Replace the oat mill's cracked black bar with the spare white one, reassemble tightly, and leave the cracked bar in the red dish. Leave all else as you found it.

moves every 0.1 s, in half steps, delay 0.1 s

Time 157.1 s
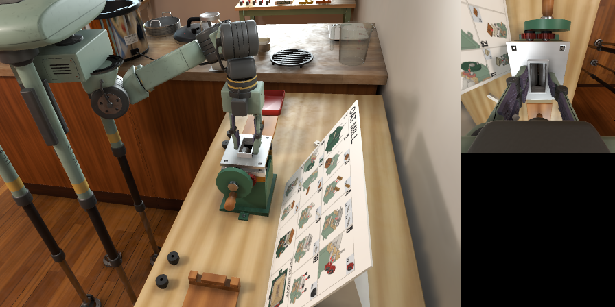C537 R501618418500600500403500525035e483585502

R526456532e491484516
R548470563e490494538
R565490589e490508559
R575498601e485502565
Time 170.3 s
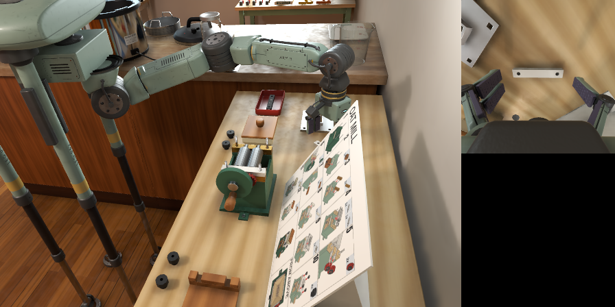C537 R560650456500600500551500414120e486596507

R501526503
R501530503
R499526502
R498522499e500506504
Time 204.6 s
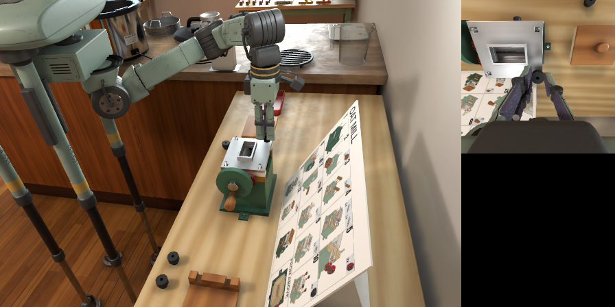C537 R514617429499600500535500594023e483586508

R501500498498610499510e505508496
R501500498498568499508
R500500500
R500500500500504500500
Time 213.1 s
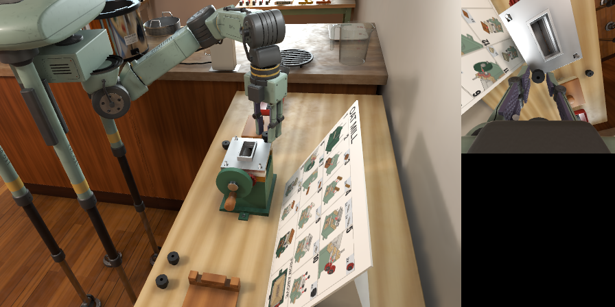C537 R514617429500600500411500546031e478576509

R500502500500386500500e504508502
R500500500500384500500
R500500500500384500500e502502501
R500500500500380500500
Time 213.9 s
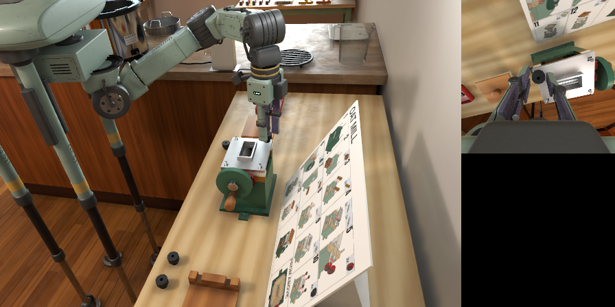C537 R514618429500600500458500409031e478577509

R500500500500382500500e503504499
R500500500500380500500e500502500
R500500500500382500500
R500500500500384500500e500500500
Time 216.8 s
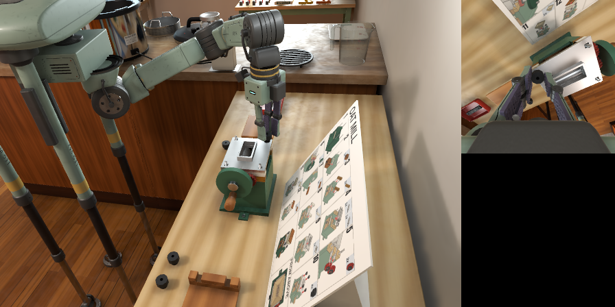C537 R513618428500600500415500447023e483586508

R503500504500616500500e499498502
R504500502500616500500e498500504
R504500502500614500500e501502498
R504500502500614500500e497494501
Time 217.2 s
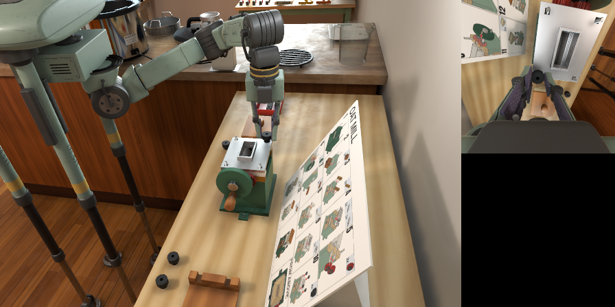C537 R513618428500600500402500520023e483586508

R504500502500616500500e500500500
R504500502500616500500e499498502
R504500502500616500500e497494501
R503500499500616500500
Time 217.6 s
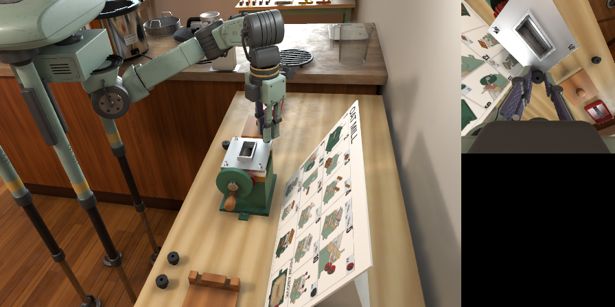C537 R513618429500600500462500592023e482586509

R503500499500616500500e498496499
R503500499500616500500e496490503
R503500499499618497500
R503500499498616499500e507522499
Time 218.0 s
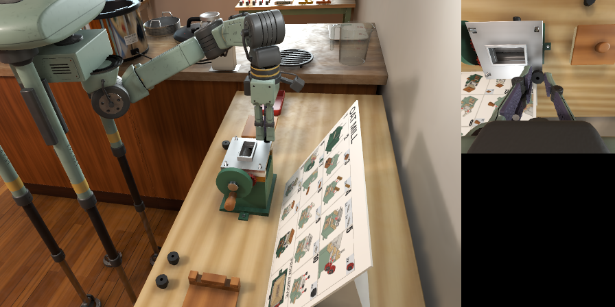C537 R514618429500600500536500593023e483586508

R503500499500608500510
R501500498500568500508
R500502500
hold
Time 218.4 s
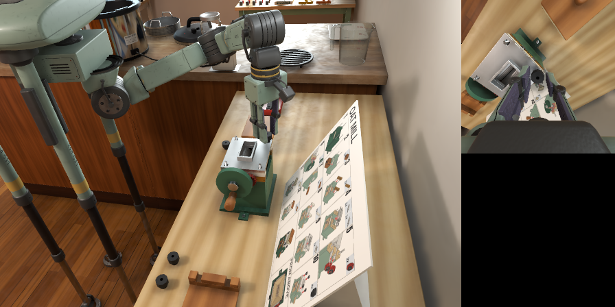C537 R514618429500600500584500554031e484590507

R500500500500500500500
hold
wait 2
R500500500500450500500e483458511
R500500500500400500500e476444514
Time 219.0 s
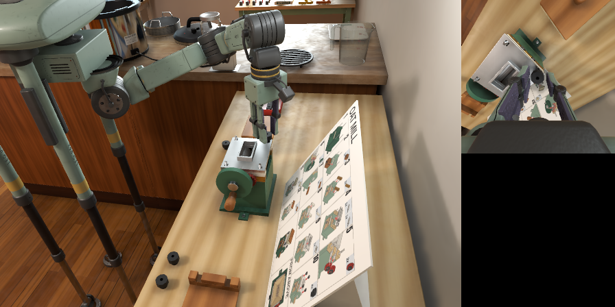C537 R514618429500600500582500557031e484590507

R499498502498380499500
R500500500498378499500
R500500500500380500500
R500498500500380500500e488474500
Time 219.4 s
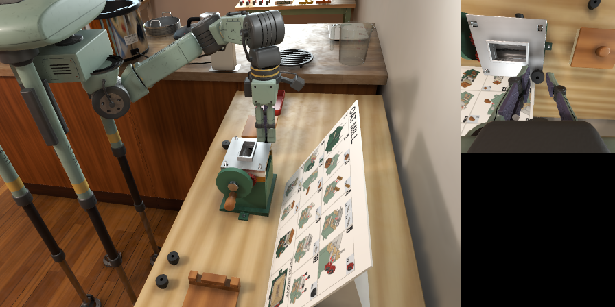C537 R514618429500600500508500600031e481582509

R500500500500380500500e485466503
R500500500500378500500
R500500500500378500500e497494501
R500500500500378500500e502506501
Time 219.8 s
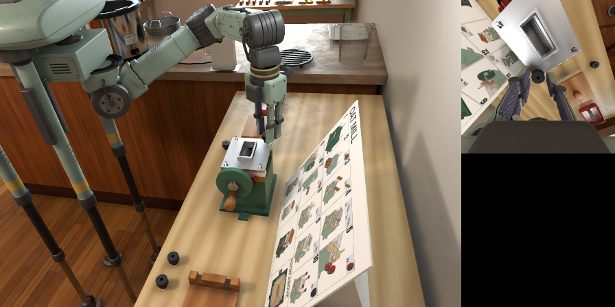C537 R514618429500600500427500568031e478576509

R500500500500380500500e500502500
R500500500500378500500e500502500
R500500500500378500500e502504501
R500500500500380500500e502504501
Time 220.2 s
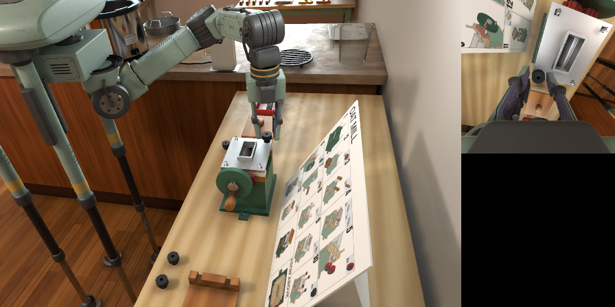C537 R514618429500600500401500485031e478576509

R500500500500382500500
R500500500500380500500e500500500
R500500500500378500500
R500500500500380500500e502506501
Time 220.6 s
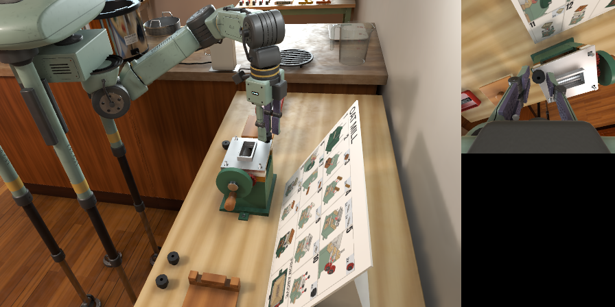C537 R514618429500600500450500413031e478576509

R500500500500380500500
R500500500500378500500e502506501
R500500500500378500500
R500500500500380500500e502502501
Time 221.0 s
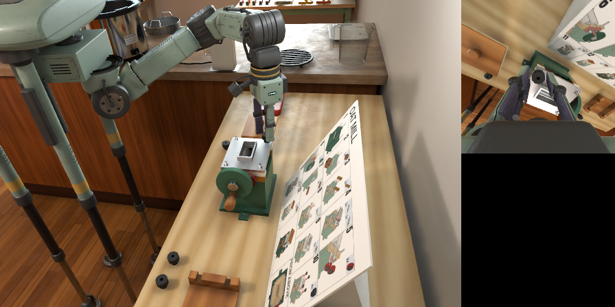C537 R514618429500600500537500407031e478577509

R500500500500380500500
R500500500500386500483
R502500501500430500500
hold
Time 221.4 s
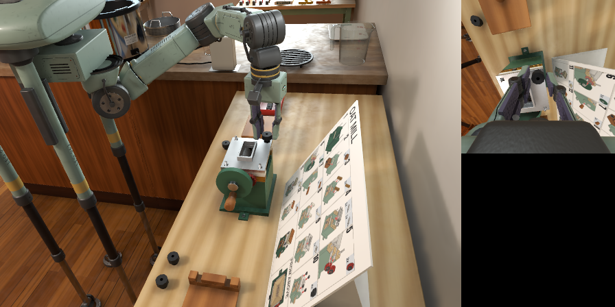C537 R514618429500600500594500467025e477574509

R500500500500496500500
hold
hold
hold
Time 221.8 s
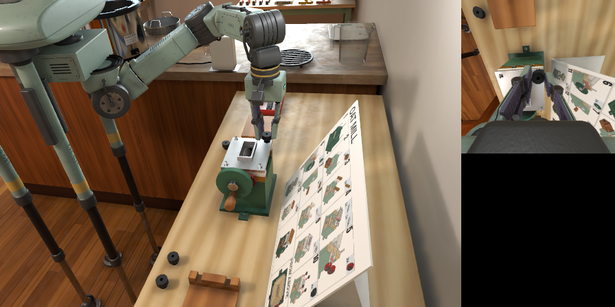C537 R514618429500600500595500469023e477574509

hold
hold
hold
R500500500500550500500
R500500500500600500500e512524500
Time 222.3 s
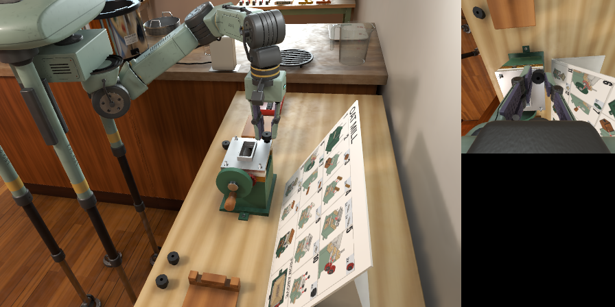C537 R514618429500600500595500469023e477574509

R500500500500618500500
R500500500500622500500
R500500500500622500500e514532499
R500500500500622500500
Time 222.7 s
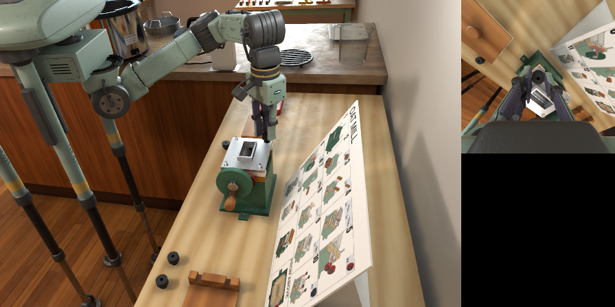C537 R514618429500600500532500405023e481582509

R500500500500618500500e509522496
R500500500500620500500
R499500502500622500500e500504504
R499500502499622502500e498496504
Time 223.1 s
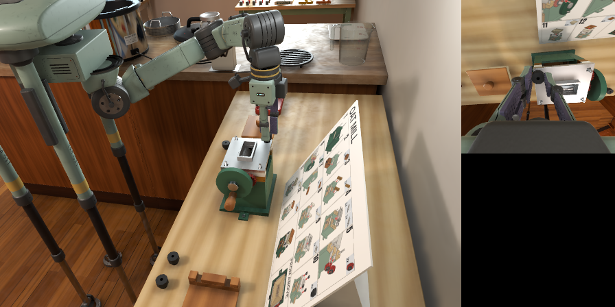C537 R514618428500600500457500410023e483587508

R499500502500622500500e498496504
R501502503500620500500e499496502
R501502503500622500500e502504501
R501502503500622500500e498494499
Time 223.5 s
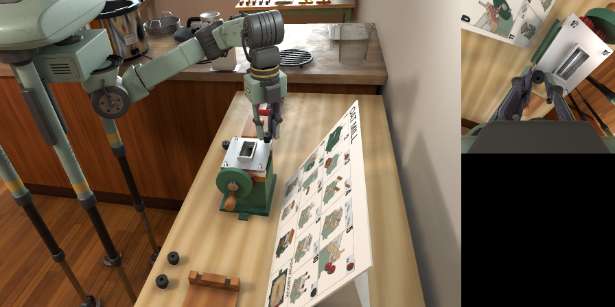C537 R514618428500600500400500490023e483586508

R501502503500620500500e498494499
R501502503500620500500
R502502501500620500500e500500500
R502502501501620498500e497494501
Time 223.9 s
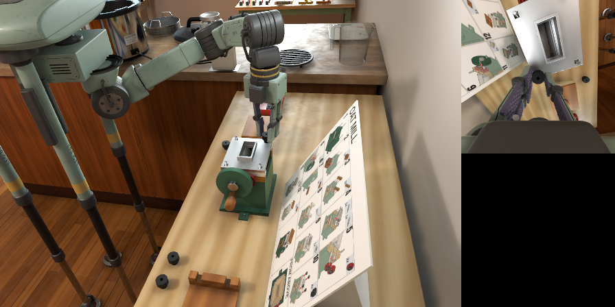C537 R513618428500600500422500563023e483587508

R502502501501624498500e498494499
R502502501500626500500e499496502
R503502499500624500500e503506499
R500502500500622500500e501502498
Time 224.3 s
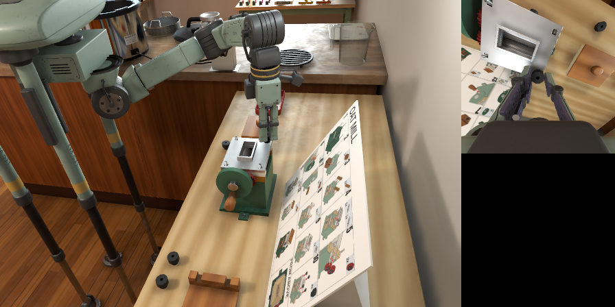C537 R514618429500600500500500600023e482585508

R499502502500626500500e499498502
R499502502500616500514
R500500500500572500500e505510496
R500500500500530500500
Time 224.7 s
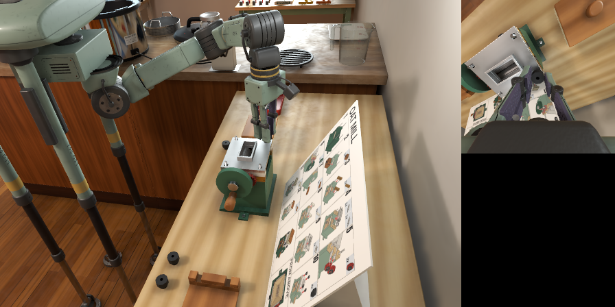C537 R514618429500600500576500565024e483587508

hold
R500500500
hold
hold
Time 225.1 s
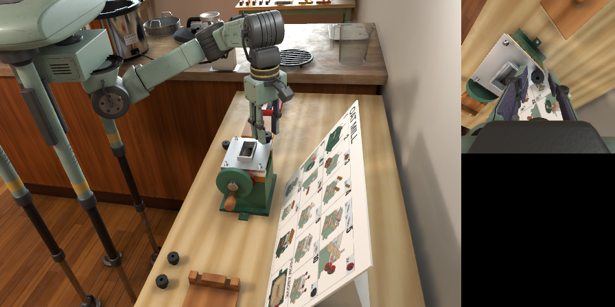C537 R514618429500600500584500554038e483587508

hold
R498478499
R491460491500492500500
R463466459500464500500e494468469
R433486427500436500500e493464455
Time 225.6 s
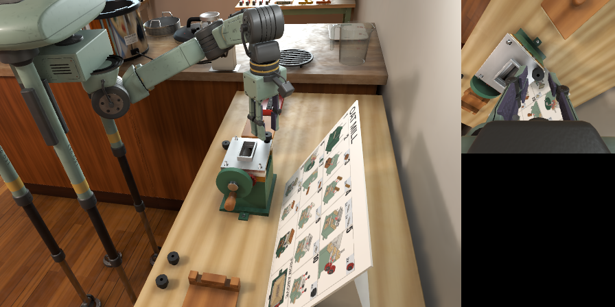C537 R513614428500600500583500556038e483585507

R417498411500424500500e491462445
R410500407500418500500e491464438
R410502407500416500500e488466431
R411504405499414502500e491480422
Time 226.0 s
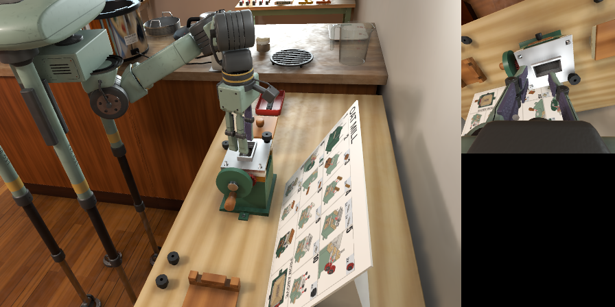C537 R497612411501600500544499590038e481577496

R412506406499416502500e493492418
R412512406497416501500e495504415
R421538415498414499500e497516423
R431568426500412500500e502534430
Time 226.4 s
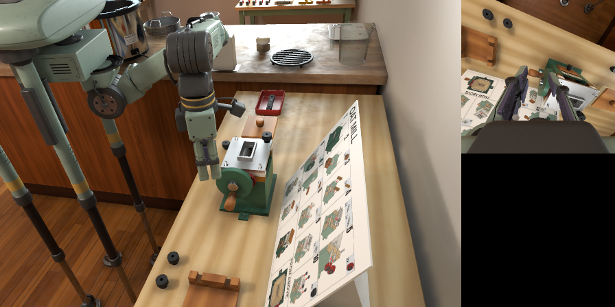C537 R478614391500600500483500599038e479574478

R440586435499414502500e504544438
R444594440499416502500
R449590447498424499500
R456578455498434499500
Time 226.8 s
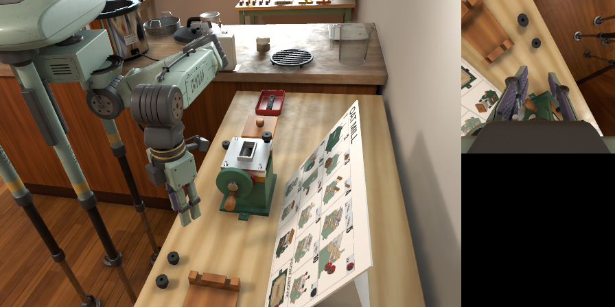C537 R462633374500600501423499564038e478583461

R468560466498450499500e492512468
R482536479499468502500e495504481
R491516491499484502500
hold
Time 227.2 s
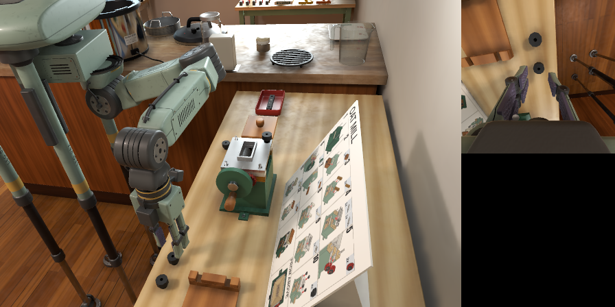C537 R456644368500600501407500537038e477585456

hold
R500500500
hold
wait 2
R500510500
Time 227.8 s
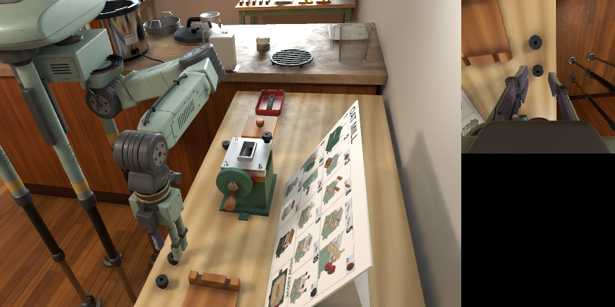C537 R456645368500600500406500535038e477585456

R500522500
R500526500
R500522500
R500518500
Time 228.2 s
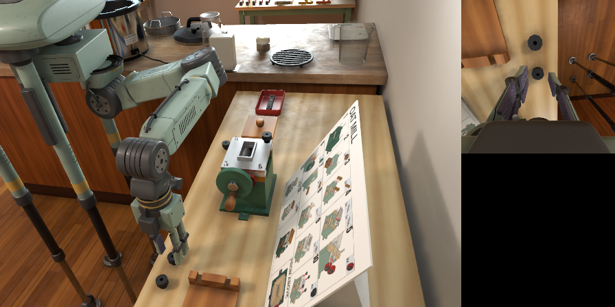C537 R456649368500600500407500535038e478587455

R500516500
hold
hold
R500500500500500500476
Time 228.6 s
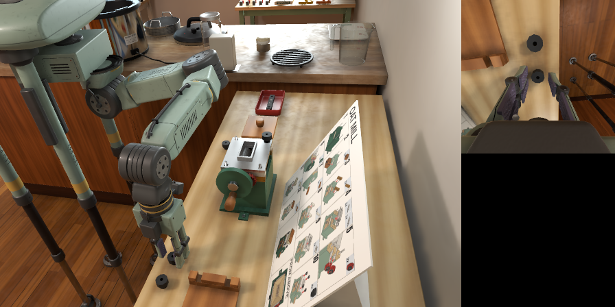C537 R456651368500600500406500535038e478589455

hold
hold
hold
hold
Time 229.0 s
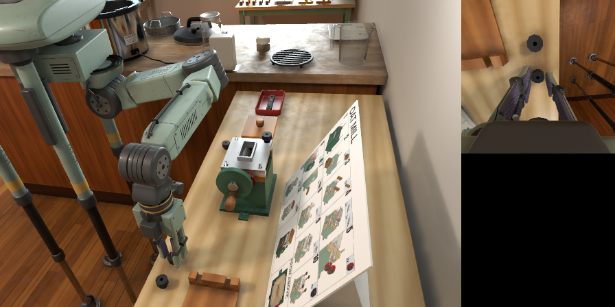C537 R456652368500600500406499535024e478589455

hold
hold
hold
hold
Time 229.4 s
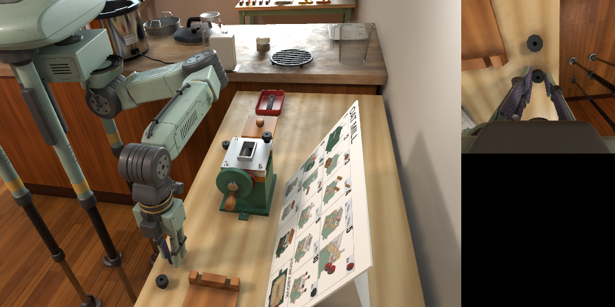C537 R456652368500600500406499535023e478589455

hold
R500480500
R504458502500492500500
R514442517500458500500e502484517
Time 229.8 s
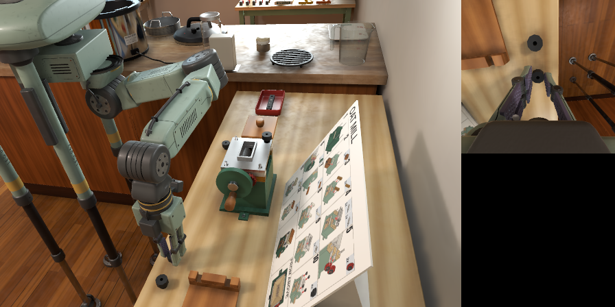C537 R456649368500600500406500535022e478589455

R524440531500420500500e505478532
R529438539500402500500e508484539
R532436541500396500500
R531440540502396501500
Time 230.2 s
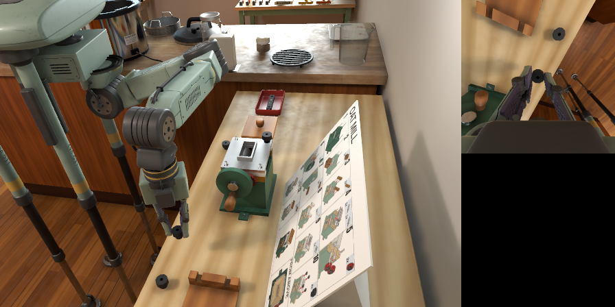C537 R462634376500600499406500467022e479583464

R531440540502394501500e501478535
R531440540502396501500
R532438541500394500500e500482534
R532438541501392498500e495474534
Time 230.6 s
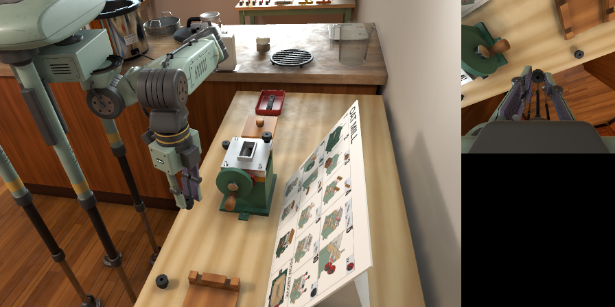C537 R468622383500600500448499415022e479579470

R534444542502394501500e495478534
R537452545502394501500e498482537
R540464552500394500500e498484545
R544478556500394500500e503496552
